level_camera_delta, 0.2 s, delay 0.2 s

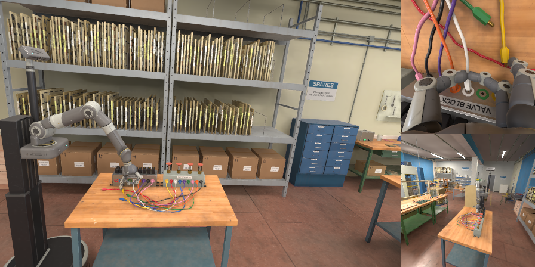R -471 871 1633, 23 97 10, -97 24 -6, 0, tips 0 -13 159, 30 95 176, 0 8 161, -30 95 177. Base. Camera 925, 2 24 97, 100 -8 0

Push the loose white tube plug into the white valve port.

R495500515496493499500t500516489i500500500m500475482r500500500
